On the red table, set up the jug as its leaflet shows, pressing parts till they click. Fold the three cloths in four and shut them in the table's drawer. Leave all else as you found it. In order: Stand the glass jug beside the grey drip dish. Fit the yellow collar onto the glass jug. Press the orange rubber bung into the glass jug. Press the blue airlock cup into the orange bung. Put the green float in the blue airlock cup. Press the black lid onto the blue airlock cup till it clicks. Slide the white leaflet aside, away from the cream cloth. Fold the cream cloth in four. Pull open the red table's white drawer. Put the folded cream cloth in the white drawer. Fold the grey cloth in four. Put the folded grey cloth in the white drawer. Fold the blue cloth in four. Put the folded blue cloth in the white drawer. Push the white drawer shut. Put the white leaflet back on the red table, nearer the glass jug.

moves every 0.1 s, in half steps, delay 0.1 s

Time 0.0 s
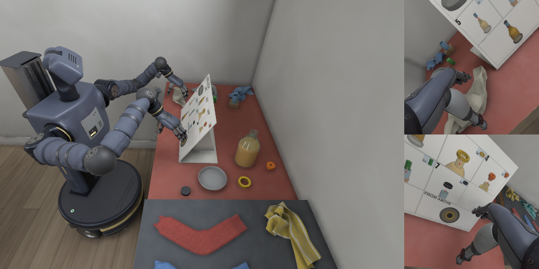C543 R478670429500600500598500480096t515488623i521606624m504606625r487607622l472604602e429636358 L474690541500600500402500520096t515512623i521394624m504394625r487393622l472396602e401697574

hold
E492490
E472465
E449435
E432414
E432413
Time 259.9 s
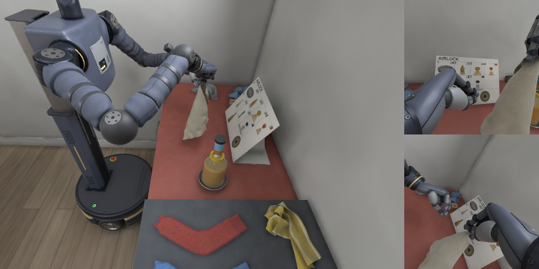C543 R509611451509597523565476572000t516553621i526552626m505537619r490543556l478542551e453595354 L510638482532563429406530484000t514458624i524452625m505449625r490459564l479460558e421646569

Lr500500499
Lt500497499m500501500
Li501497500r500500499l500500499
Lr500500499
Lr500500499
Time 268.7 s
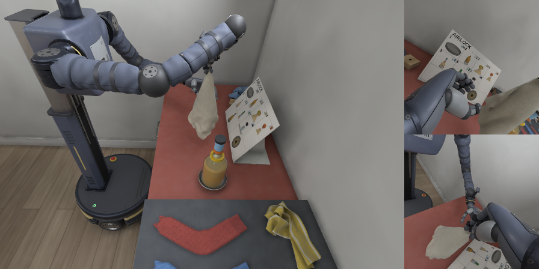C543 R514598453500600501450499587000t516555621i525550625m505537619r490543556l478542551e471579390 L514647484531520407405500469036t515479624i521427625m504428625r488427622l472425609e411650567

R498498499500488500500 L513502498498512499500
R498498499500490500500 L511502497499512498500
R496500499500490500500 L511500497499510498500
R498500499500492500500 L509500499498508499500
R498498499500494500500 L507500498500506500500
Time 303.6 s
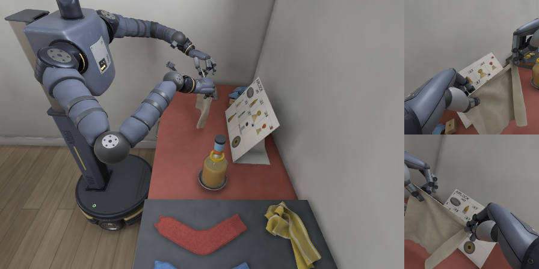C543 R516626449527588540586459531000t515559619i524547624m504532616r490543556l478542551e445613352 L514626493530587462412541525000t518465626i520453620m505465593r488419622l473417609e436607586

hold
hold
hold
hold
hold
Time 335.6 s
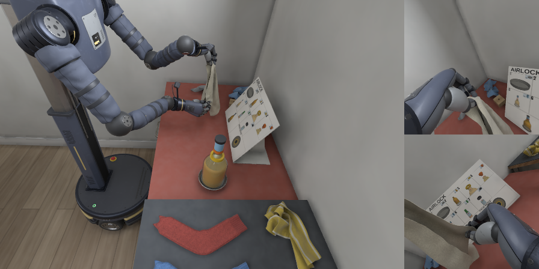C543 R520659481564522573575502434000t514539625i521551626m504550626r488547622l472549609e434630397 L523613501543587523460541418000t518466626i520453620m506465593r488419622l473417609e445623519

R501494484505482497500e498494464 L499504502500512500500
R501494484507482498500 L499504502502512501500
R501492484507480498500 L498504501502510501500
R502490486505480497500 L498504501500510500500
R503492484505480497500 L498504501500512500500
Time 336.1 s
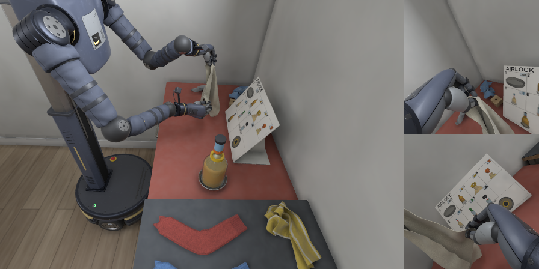C543 R520656477551517584585503448000t514539625i521551626m504550626r488547622l472549609e435627387 L523614501545587519451542423000t518466626i520453620m506465593r488419622l473417609e442625523

R503492484507480498500 L498504501500514500500
R505490485507480498500 L498506501502512501500
R505490485505480497500 L498504501502512501500
R503490484505480497500 L498504501500514500500
R503490484502480499500 L498506501500514500500
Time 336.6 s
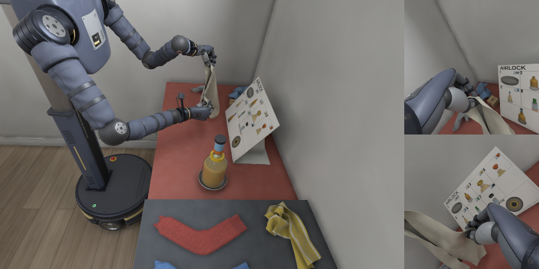C543 R521654474534511593594504465000t514539625i521551626m504550626r488547622l472549609e436624380 L522615501546587515442542430000t518466626i520453620m506465593r488419622l473417609e440627527

R503490484503480497500 L498508501500514500500
R503488484501482496500 L498506501500514500500
R502490486501482498500 L498506501502514501500
R502488486499484498500 L498506499502514501500
R503488484497484497500 L498506499500514500500
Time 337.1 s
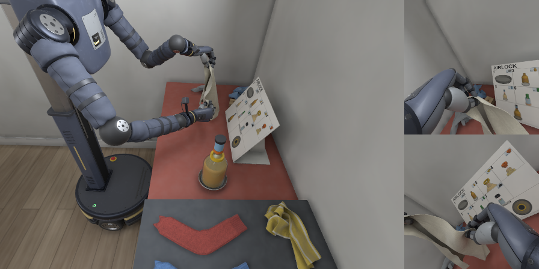C543 R521651470518509598598502482000t514539625i521551626m504550626r488547622l472549609e440617374 L522617501548587509433543439000t518466626i520453620m506465593r488419622l473417609e436629532

R502486486495486496500 L498506499500514500500e492500527
R502486486491488495500 L498506501502514501500
R500488485489490495500 L498506501502514501500
R500486485489490495500 L496506499500514500500
R500486485487492494500 L497506497500516500500
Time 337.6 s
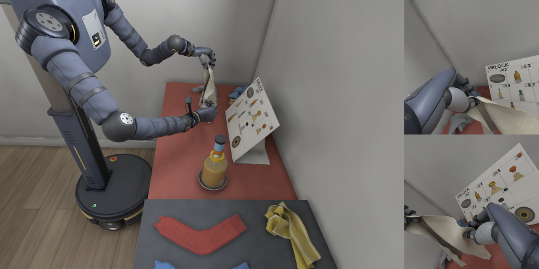C543 R521648466507516598600497493000t514539625i521551626m504550626r488547622l472549609e446608369 L521619501548588503426543449000t518466626i520453620m505465592r488419622l473417609e434629538

R500484487483494493500 L498506499500516500500
R499484489483494493500 L498506501500514500500
R502484488481496492500 L498506499502514501500
R500484487480498492500 L499506498502516501500
R500486487480498492500 L498506499500516500500
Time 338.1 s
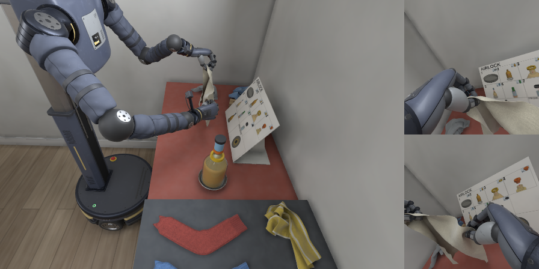C543 R521644462504531595599489499000t514539625i521551626m504550626r488547622l472549609e447602364 L521620500548588497419543460000t518466626i520453620m505465592r488419622l473417609e431629544

R499484491480500492500 L496506499500514500500
R498484493478500491500 L498506499500514500500
R497484491476500491500 L498508499502514501500
R499484489476502489500e450560518 L499508498502514501500
R500486487476502489500e464542516 L499506498500514500500
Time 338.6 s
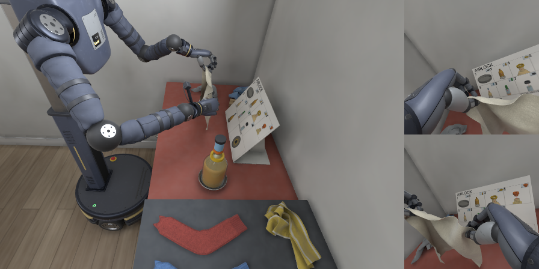C543 R521641459507550586598481503000t514539625i521551626m504550626r488547622l472549609e437611362 L520622500547588492414543472000t518466626i520453620m505465592r488419622l473417609e428628550

R499484489476502489500e479526513 L499506498500514500500
R499484491476504491500e487516509 L498506499500514500500
R498486493476504491500 L499506498500514500500
R500486494476504489500 L499506498502514501500
R500486494478504489500 L499508498502512501500
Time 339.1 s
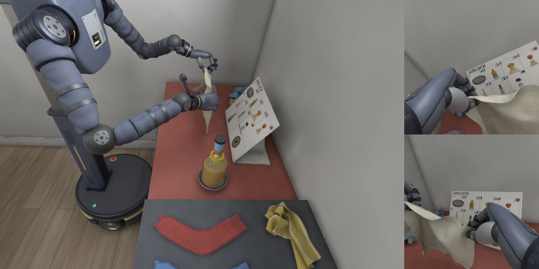C543 R521638456515567572596473505000t514539625i521551626m504550626r488547622l472549609e431619365 L520624499545588486411543484000t518466626i520453620m505465592r488419622l473417609e426627555

R498486493478502491500 L499508498500512500500
R498486493478502491500 L499508498500512500500
R500486494478502491500 L499506498500512500500
R499488496478502491500 L497506497501512502500
R497488495478502491500 L497506497501512502500
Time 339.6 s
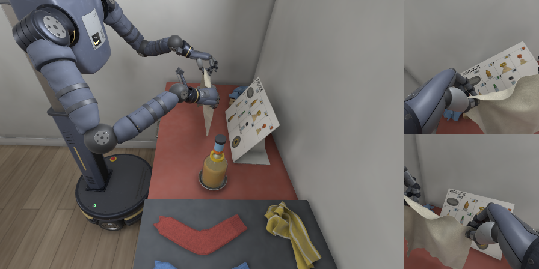C543 R521635453523579556593466509000t514539625i521551626m504550626r488547622l472549609e431619366 L519626498543588482410543494000t518466626i520453620m505465592r488419622l473417609e425625560

R497488495480502492500 L499504496500512500500
R499488496481502492500 L499504498500512500500
R499490496481502492500 L499506498500510500500
R499490498483500493500 L499506498500510500500
R499490498485500495500 L499506498500510500500
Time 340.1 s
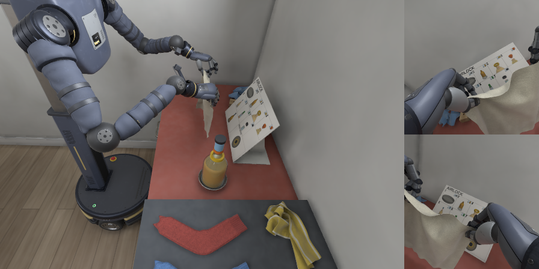C543 R521632451531586540591461514000t514539625i521551626m504550626r488547622l472549609e433619367 L519628497540589478409542504000t518466626i520453620m505465592r488419622l473417609e424623563

R499490496485500495500 L501504498500510500500
R497492495485500495500 L499504496502508501500
R499492496487500496500 L499504498502508501500
R499494498491500495500 L499504498500506500500
hold
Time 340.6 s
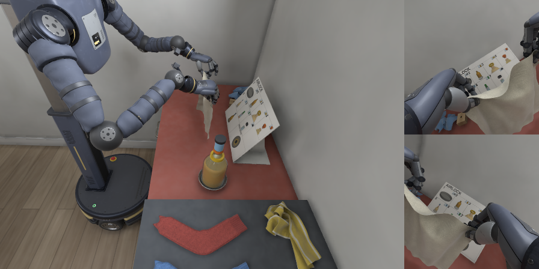C543 R521630450535589529589459520000t514539625i521551626m504550626r488547622l472549609e435617368 L519629496538589476410542512000t518466626i520453620m505466592r488419622l473417609e424621566

R500500500
hold
hold
hold
hold
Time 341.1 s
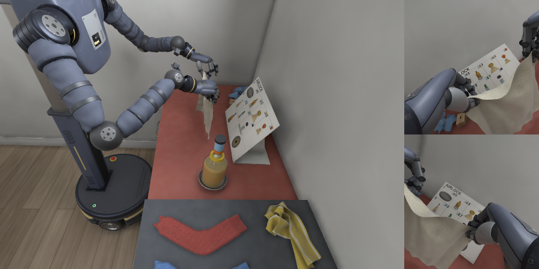C543 R521630450535589528589458520000t514539625i521551626m504550626r488547622l472549609e435617368 L519629496538589475410542512000t518466626i520453620m505466592r488419622l473417609e424621566

hold
hold
hold
hold
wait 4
B497500500
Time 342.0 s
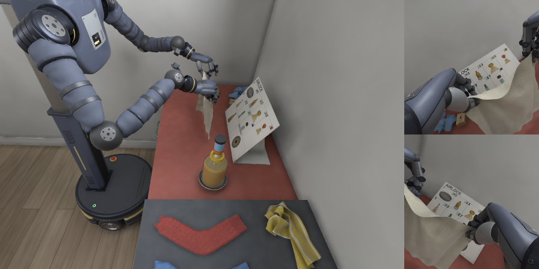C543 R521629450535589528589458520000t514539625i521551626m504550626r488547622l472549609e435617368 L519629496538589475410542512000t518466626i520453620m505466592r488419622l473417609e424621566

B485500500
B470500500
B457500501
B450500501
B450500501
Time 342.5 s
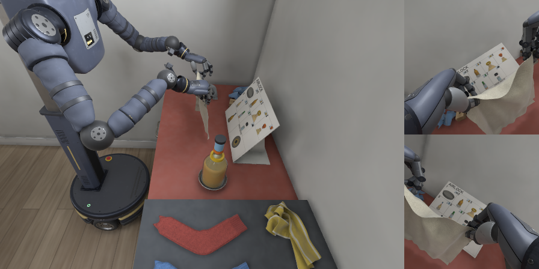C543 R511630450535589528589459520000t514539625i521551626m504550626r488547622l472549609e424617368 L509630496537589475410541512000t518466626i520453620m505465592r488419622l473417609e413621566

B458500500
B471500500
B487500500
hold
hold
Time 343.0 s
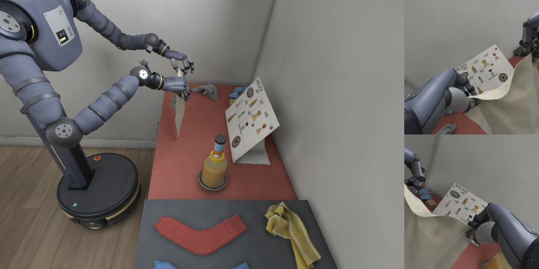C543 R490629450536589528588458520000t514539625i521552626m504550626r488547622l472549609e405617368 L487629496539589475410542512000t518466626i520453620m505465592r488419622l473417609e394621567

hold
hold
hold
hold
hold
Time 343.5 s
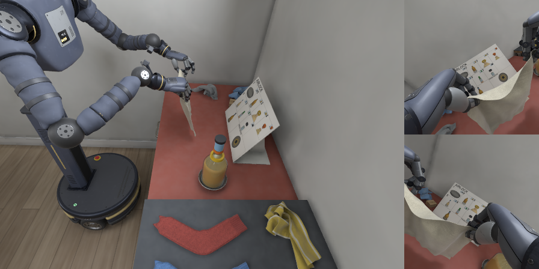C543 R490629450535589528589458520000t514539625i521551626m504550626r488547622l472549609e406617368 L488629496538589475410542512000t518466626i520453620m505465592r488419622l473417609e394621567

hold
hold
hold
L498498499
R500498500e502504499 L500498500e504504501
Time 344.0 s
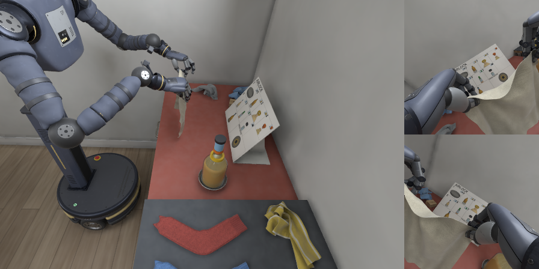C543 R491629450535589528589458520000t514539625i521552626m504550626r488547622l472549609e406617368 L489629496538589475410542512000t518466626i520453620m505465592r488419622l473417609e394621567

Re504508499 Le506508502
Re507512498 Le508512502
Re509514499 Le510516501
Re511518499 Le512520502
Re513520498 Le516522503
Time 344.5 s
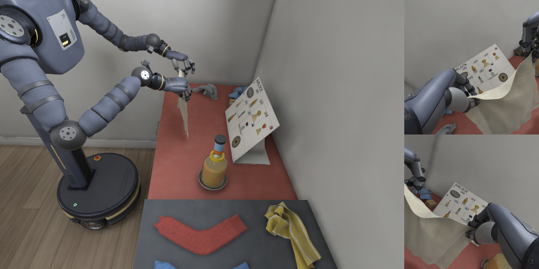C543 R491629450535589528589458520000t514539625i521551626m504550626r488547622l472549609e407619368 L489629496538589475410542512000t518466626i520453620m505465592r488419622l473417609e395623567

R500498500e515522498 L500498500e518524503
Re517524499 Le518526501
Re516524501 Le521526500
Re516524501 Le521526500
Re516524501 Le521526500
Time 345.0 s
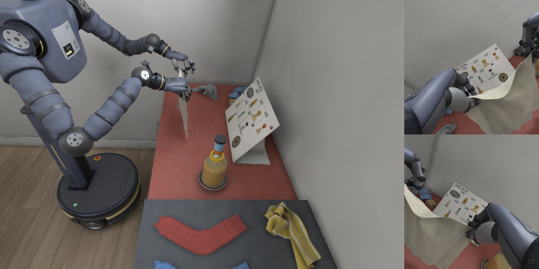C543 R491629450535589528589458520000t514539625i521551626m504550626r488547622l472549609e411626368 L489629496538589476410542512000t518466626i520453620m505465592r488419622l473417609e400630567

Re518524501 Le521526500
Re518524501 Le521526498
Re518524503 Le521526498
R500500500e518524503 Le521524498
Re516520503 L500500500e520522498
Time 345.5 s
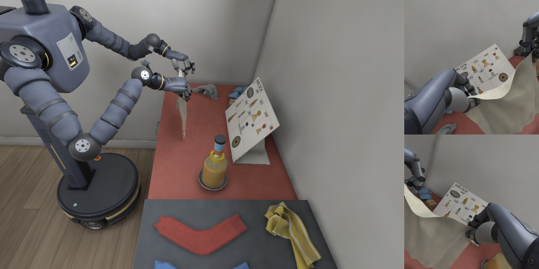C543 R491629450535589528589458520000t514539625i521551626m504550626r488547622l472549609e416632368 L489629496538589475410542512000t518466626i520453620m505465592r488419622l473417609e406637567

Re514518502 Le518520497
Re512514502 Le515516498
Re510512503 Le511512497
R500502500e506510502 L500500500e509510499
Re504508501 Le504508499
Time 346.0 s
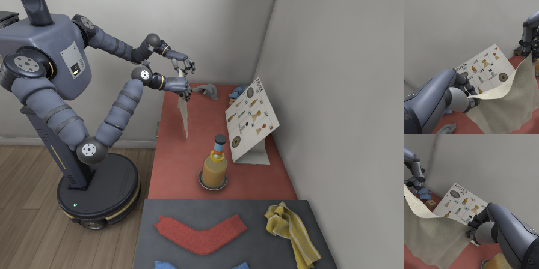C543 R491629450535589528589458520000t514539625i521551626m504550626r488547622l472549609e419637369 L489629496538589475410542512000t518466626i520453620m505465592r488419622l473417609e410642567

hold
hold
hold
R494500500 L494502500
R488500498498502501500 L487504500502498501500
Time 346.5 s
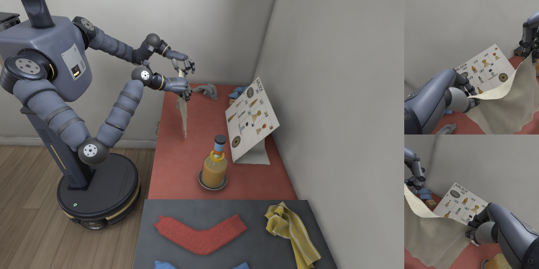C543 R491629450535589528589458520000t514539625i521551626m504550626r488547622l472549609e420638369 L489629496538589475410542512000t518466626i520453620m505465592r488419622l473417609e411643566

R486500498 L485502502504498501500
R484500499498502501500 L483502501503498503500
R482502499496502501500 L480504502503498503500
R480502498495502503500 L479506502503498503500
R477502499497502503500 L476506503503498503500
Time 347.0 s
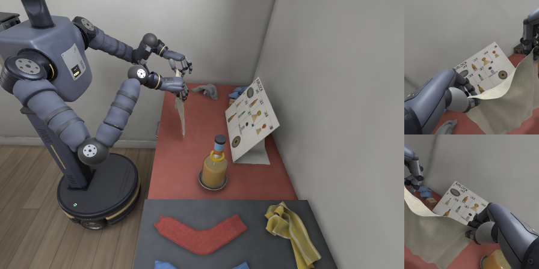C543 R487630450535590525589460520000t514539625i521551626m504550626r488547622l472549609e420638369 L485630497537590478409540512000t518466626i520453620m505465592r488419622l473417609e410643567

R477502499497504503500 L476506503503498503500
R479504500495504503500 L476506503503498503500
R479504500495502503500 L476506503503498503500
R479504502495502503500 L478508504504498501500
R479506500 L478508504506498502500
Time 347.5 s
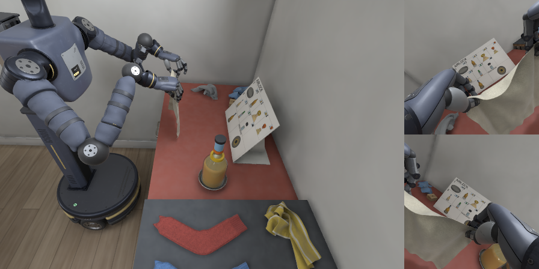C543 R481630449533592521591463519000t514539625i521551626m504550626r488547622l472549609e420638369 L478632498535592481408538511000t518466626i520453620m505465592r488419622l473417609e408644568

R480506502496502501500 L478508504505498504500
R480508502495504503500 L480508502503498503500
R482508503 L483510501503498503500
R484508504498502501500 L485508502503498503500
R487508502498502501500 L487506502
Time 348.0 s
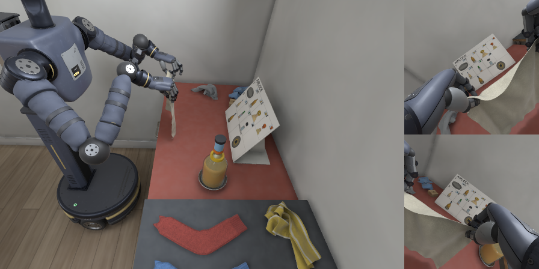C543 R476632450532593517592465518000t514539625i521551626m504550626r488547622l472549609e420639370 L473634499534593486407535510000t518466626i520453620m505465592r488419622l473417609e406644569

R489506503498502501500 L489506501502498501500
hold
hold
hold
hold
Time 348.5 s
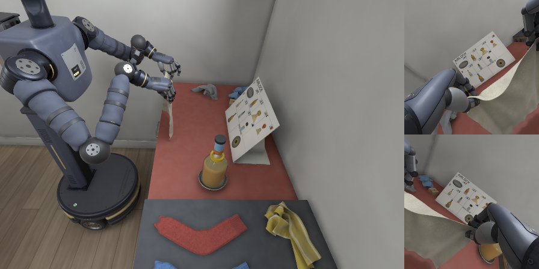C543 R474634450532593515592466517000t514539625i521551626m504550626r488547622l472549609e420639371 L470635499533594487407534510000t518466626i520453620m505465592r488419622l473417609e406645569

hold
hold
hold
hold
R504506501499500502500 L504504501
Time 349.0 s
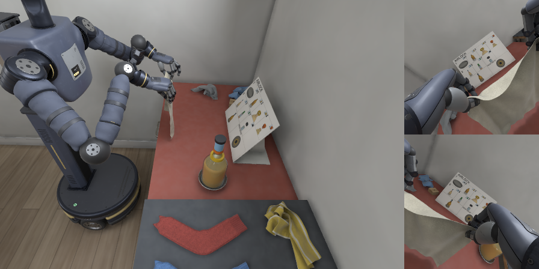C543 R474634450532594515592466517000t514539625i521551626m504550626r488547622l472549609e420639371 L470635499533594487407534510000t518466626i520453620m505465592r488419622l473417609e406645569

R508510500 L508510500499500502500
R512514502 L510514501
R513514500499500502500 L513514500
R513514500 L513514500501500502500
R515514500 L513514500
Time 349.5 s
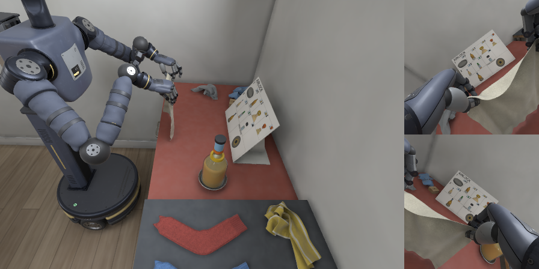C543 R476636450530594515593467517000t514539625i521551626m504550626r488547622l472549609e420640371 L473638499532594487406533510000t518466626i520453620m505465592r488419622l473417609e405645569

R516516501 L516514501
R516518501499500502500 L516516501
R516518501 L516518501499500502500
R518518501499500502500 L518518501
R521518500 L518518501501500502500
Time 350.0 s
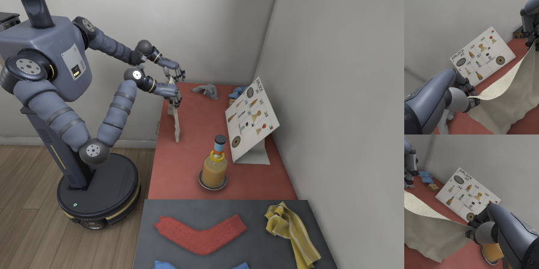C543 R480641450529595515593469517000t514539625i521551626m504550626r488547622l472549609e419641372 L477642499530595488406532510000t518466626i520453620m505465592r488419622l473417609e405646569

R521518500499500502500e504498501 L518518501
R521520500e504496501 L520516502
R523520501499502502500 L522518503499498502500
R523520501 L523520501501498502500
R525520501499500502500 L525520501501500502500
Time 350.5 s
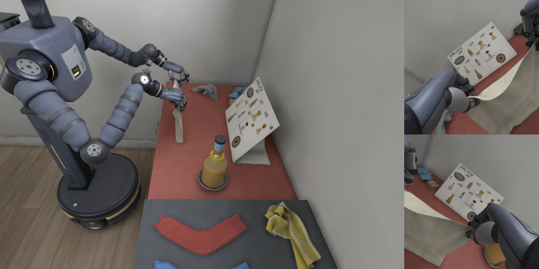C543 R486646451527595514594470517000t514539625i521552626m504550626r488547622l472549609e419641372 L482647500528595488405530510000t518466626i520453620m505465592r488419622l473417609e405647567

R525520501 L525518501
R525520501499500502500 L525518501499500502500
R524522503 L525520501
R527522502498500501500 L525520501501500502500
R527522502499500504500 L524522503e507496496
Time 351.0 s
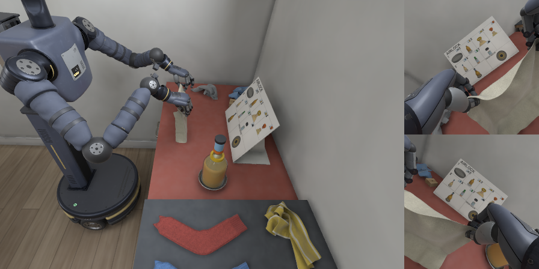C543 R493652451526596513595472517000t514539625i521552626m504550626r488547622l472549609e420642375 L489653500526596489404528510000t518466626i520453620m505465592r488419622l473417609e407648565

R527520502 L525522501501500502500
R527522502499500502500 L525522501
R525522501 L525520501499500502500
R527522502499502502500 L526520504
R527524502 L527520502501498502500
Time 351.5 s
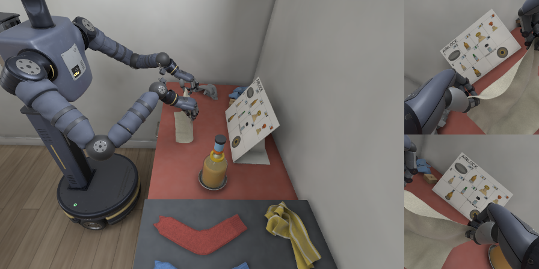C543 R500658452523597512595475518000t514539625i521552626m504550626r488547622l472549609e421642378 L496659501524597490404525510000t518466626i520453620m505465592r488419622l473417609e409648563

R527522502499500502500 L527522502
R527524502 L527522502501500502500
R527522502499500502500 L526522504
R527522502497500503500 L524522503501500502500
R527522502 L525522501
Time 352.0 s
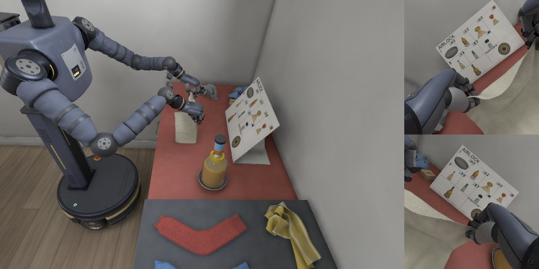C543 R507665452521597511596477517000t514539625i521552626m504550626r488547622l472549609e423643382 L503665501522597491403522510000t518466626i520453620m505465592r488419622l473417609e411648560

R527522502499500502500 L527520502
R527522502 L527520502499500502500
R527520502499502502500 L525520501
R525520501 L525520501501500502500
R524520503499500502500 L527520502501498502500
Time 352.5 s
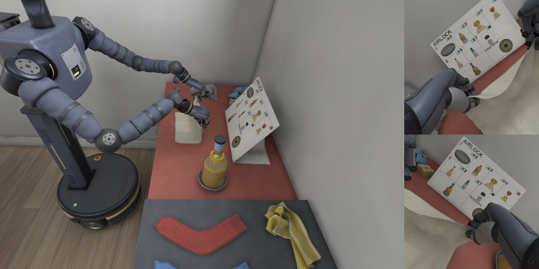C543 R515671453518598510596480517000t514539625i521552626m504550626r488547622l472549609e426642387 L510671502519598491403520510000t518466626i520453620m505465592r488419622l473417609e414648556

R525520501 L527518502
R527516502499500502500 L525518501501500502500
R525516501 L525516501
R525514501499500502500 L525514501
R525514501 L525514501499500502500
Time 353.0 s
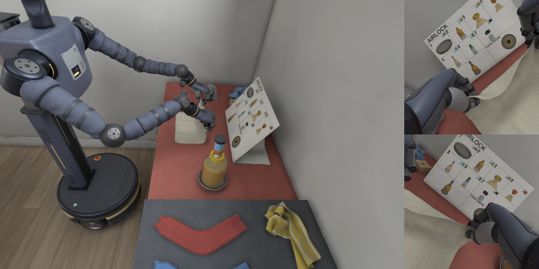C543 R522676453516598509597482517000t514539625i521552626m504550626r488547622l472549609e428640392 L517676502517598492402518510000t518466626i520453620m505465592r488419622l473417609e418646552

R525512501 L525514501501500502500
R525512501498500501500 L523512501
R523512499 L523510501502498501500
R522510503499500502500 L523510501
R520510502 L521508500499500502500
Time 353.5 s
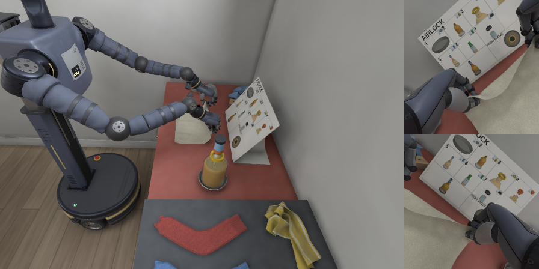C543 R528680453515599508597484518000t514539625i521552626m504550626r488547622l472549609e431637399 L524680503515599493402516509000t518466626i520453620m505465592r488419622l473417609e422645547

R521508500 L518510501
R519508500499502502500 L519508500
R518508501 L519508500502500501500
R516508501 L518508501
R516506501 L516506501
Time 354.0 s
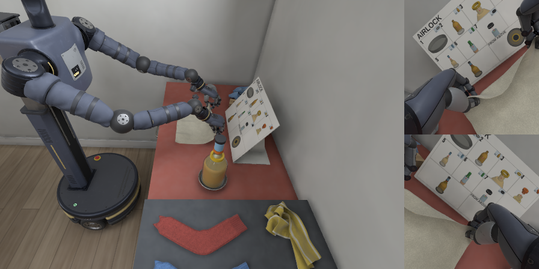C543 R534682454513599508598486517000t514539625i521552626m504550626r488547622l472549609e434633406 L529682503514599493402515510000t518466626i520453620m505465592r488419622l473417609e426642543

R515504500 L513504500
L506504500499500502500
R502500501498500499500
R500500500 L500498500
hold
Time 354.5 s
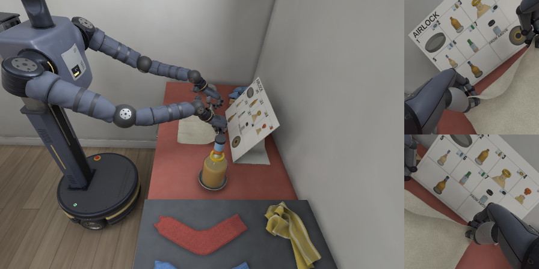C543 R537683454513599508598486517000t514539625i521552626m504550626r488547622l472549609e435631410 L532684503513599493401513510000t518466626i520453620m505465592r488419622l473417609e428640540

hold
hold
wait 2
R494498500 L496498499501498498500
R488496498501500498500 L490496499501498496500
R484494497501500496500 L485494500502500494500
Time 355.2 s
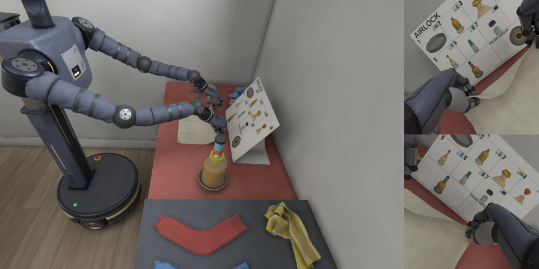C543 R536683454513599507598486517000t514539625i521552626m504550626r488547622l472549609e435631409 L532683503514599493401515509000t518466626i520453620m505465592r488419622l473417609e427641540

R482494499501500496500e492514466 L485494500499500496500
R479492500501500496500 L485492500499500496500
R479492500502500494500 L485492502499500496500e487506521
R477494499502500494500 L483494501500500494500
R475494499502500494500 L481492500500500494500
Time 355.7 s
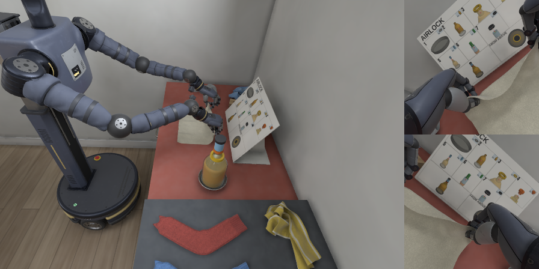C543 R531681454518598508597481517000t514539625i521552626m504550626r488547622l472549609e432636401 L528681503519598494402519509000t518466626i520453620m505465592r488419622l473417609e424644545

R475494499502500494500 L479494500500500494500
R475494499502500494500 L479494500498498493500
R473496500502500494500 L479496500498500493500
R471496499502500494500 L479496500500500494500
R469498499502500492500 L477498499500500494500
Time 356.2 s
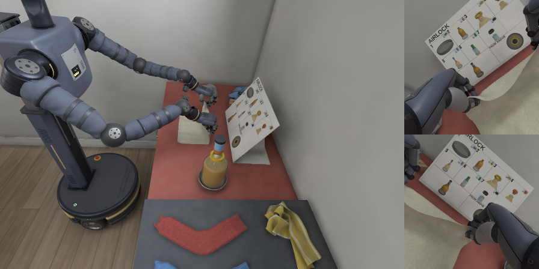C543 R524680453524597510595475516000t514539625i521552626m504550626r488547622l472549609e428641393 L523680503525596493404526508000t518466626i520453620m505465592r488419622l473417609e418647549

R469498499500500492500 L475500499498500493500
R467500498500500492500 L475502501498500493500
R467502498502500492500 L475502501500500492500
R467504498502500492500 L475504499500500492500
R469506499500502492500 L475506499499500491500
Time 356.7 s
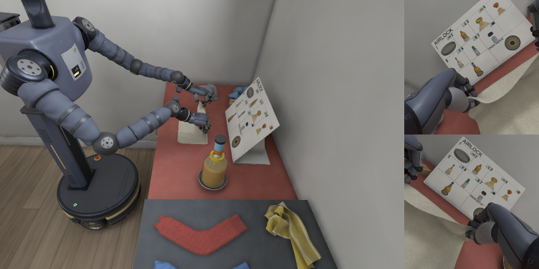C543 R516680453531594511593467516000t514539625i521552626m504550626r488547622l472549609e421648387 L516680503532594492406533508000t518466626i520453620m505465592r488419622l473417609e412652553

R469508499500502494500 L475508501499498491500
R469510499502500494500e476516482 L475508501500498494500
R469510499502500492500e474516482 L475510499500500494500
R469512499502500492500e473518485 L477512499499500491500
R469514499500500492500 L477514499499500491500
